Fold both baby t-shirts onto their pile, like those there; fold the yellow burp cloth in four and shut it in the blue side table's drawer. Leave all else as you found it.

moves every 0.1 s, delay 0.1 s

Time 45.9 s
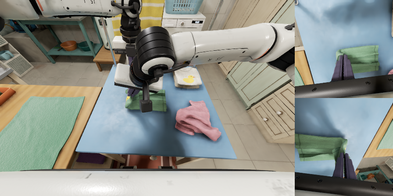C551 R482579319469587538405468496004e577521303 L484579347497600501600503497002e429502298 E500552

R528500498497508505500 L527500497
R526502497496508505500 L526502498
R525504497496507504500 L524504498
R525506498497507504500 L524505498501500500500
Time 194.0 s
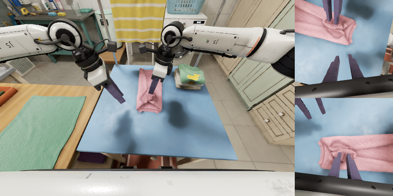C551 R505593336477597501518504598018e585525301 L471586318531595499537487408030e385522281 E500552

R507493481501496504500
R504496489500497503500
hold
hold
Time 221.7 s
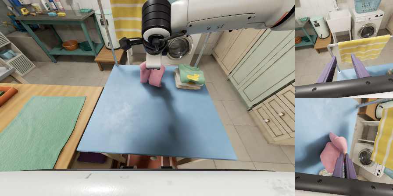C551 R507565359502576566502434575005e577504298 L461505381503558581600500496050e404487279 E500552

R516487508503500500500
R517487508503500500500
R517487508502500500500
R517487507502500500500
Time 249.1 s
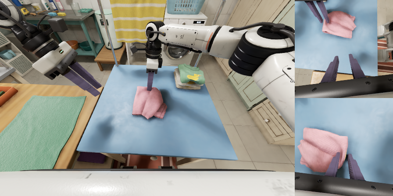C551 R502598348493599486503514599027e561525305 L450572318542591498520489403035e372519263 E500552

R501484500502500501500
R501484499502500501500 L501501499
R501483499502500501500e508487497 L508504497502501499500
R501484498503501502500 L516508495503503498500
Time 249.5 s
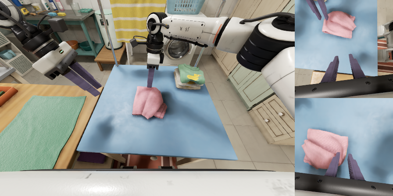C551 R502591348491599489503511599027e564521305 L450573318542591498520489403035e372519263 E500552

R500490489503501503500 L519510494503503498500
R501495480503500505503 L520511494504503499500
R501497476504500505500 L519510494504503499500
R500497476504500505500 L519510494504503498497
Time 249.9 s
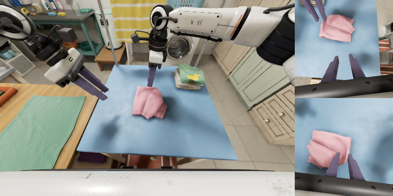C551 R503587343486599494503506600027e573517303 L458577316544590501515494401035e373520264 E500552

R499497476504500506500 L519510495504503498497
R500497476504501506504 L519510495504503498500
R501497476503501505500 L520510494504503498500
R500497476503500505500 L519510494503503499500
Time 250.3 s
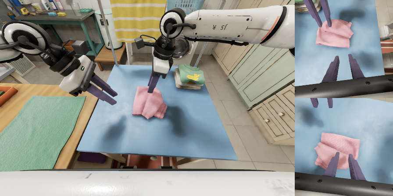C551 R503585332478597502504499600031e585515299 L466581313546588505511500401032e374522266 E500552

R500498476504500505500e519495490 L518510495503502499500
R500500477504500505500e517495490 L517510495504502498500e504499506
R498503478502500504500 L514509495504503498500
R496506479501500503500 L512508497503503499500
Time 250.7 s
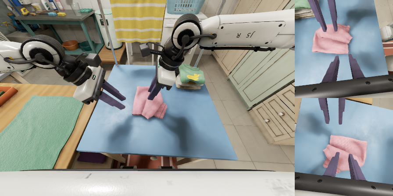C551 R503584322470595508504493600031e594513295 L475586311548587508507505400032e376522270 E500552

R495508480502500502500 L511509497502502500500
R496509481502500502500 L511508497502502500500
R495510482502500502500 L510507497503502499500
R495510481502500502503 L509508497503502499500
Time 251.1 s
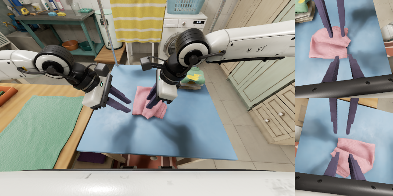C551 R501588313467594511505490599031e597513294 L480589309549586509503509400032e378523273 E500552

R494510481502500502500 L509508497502502500500
R495509482502500502500 L509507497502502500500
R497505489501500502500 L506505498
hold
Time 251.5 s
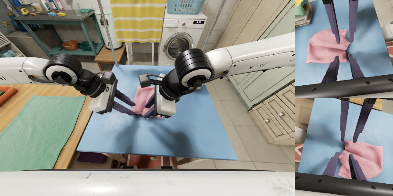C551 R499592304464592515506486599034e596515294 L484593308550586511500513401032e380524276 E500552

R500500500
hold
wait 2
R501508501 L501506502
R502516501e497506502 L501513504
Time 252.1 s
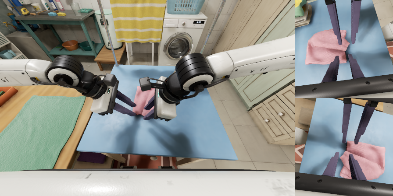C551 R498592303463592515506486599034e597515294 L484593308550586511500513401032e380524276 E500552

R502519500e498505502 L501515504
R501517500e498507502 L501514503
R501513500e499509502 L501512502
R501510500 L501509501
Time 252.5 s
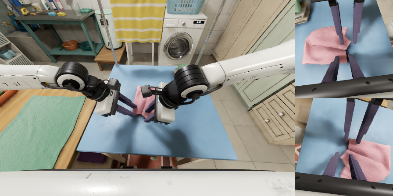C551 R499600304463592515506487599034e596518295 L485599309550586511500513401032e381526278 E500552

R501508500 L500508500
R500507500 L499508500
R500505500
hold
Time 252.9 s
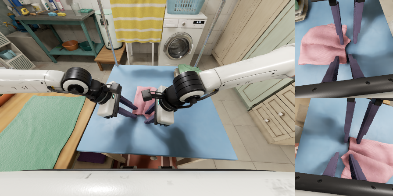C551 R499603304463592515506486599034e596520296 L485603310551586511499513401032e382528279 E500552

R500504500500500499494 L500504500500500500494
L500503501
R500504501
R500504503500501500500
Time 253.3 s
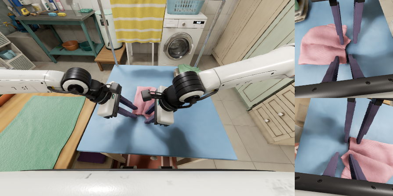C551 R499603303463592514505487599028e596520296 L485603310551585511499513401032e382528279 E500552

R500504503
hold
R500504503501500500493 L500503503501500500494
hold
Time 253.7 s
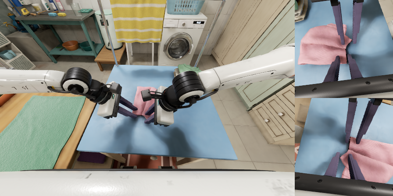C551 R499603303463592514506487599029e596520296 L485603310551586510499513401027e382528279 E500552

hold
hold
R500504502499500500495 L500503503501499500495
hold
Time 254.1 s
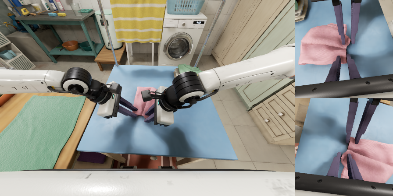C551 R499603304463592515506486599022e596520296 L485603310551586511499513401021e382528279 E500552

hold
L500502503500500500500
R500504501500500500496 L500502503500500500497
hold
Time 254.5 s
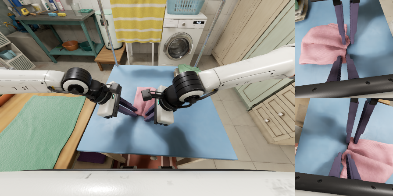C551 R499603304463592515506486599017e596521296 L485603310551586511499513401017e382528279 E500552

R500504500499500499494 L501502501501500500493
R500504500499500499494 L501502501500500500493
R500504499499500500495 L500502500
hold
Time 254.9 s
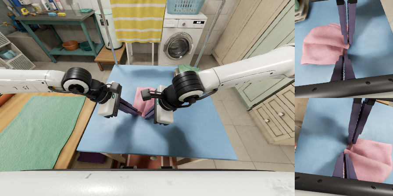C551 R499603305463592516506485599004e596520296 L485603311551585511500513401005e382528279 E500552

hold
hold
hold
hold
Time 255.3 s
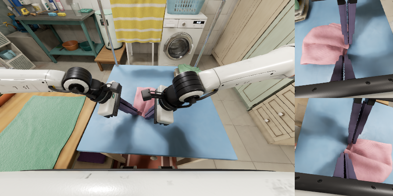C551 R499603305463591516506485599002e596520296 L485603311551585511500513401005e382528279 E500552

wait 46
R502498500 L499497501500500501500
R504491501 L499491502500500502500
R505487503 L500487502500500503495
R506486504 L500485503500500503500e504487503
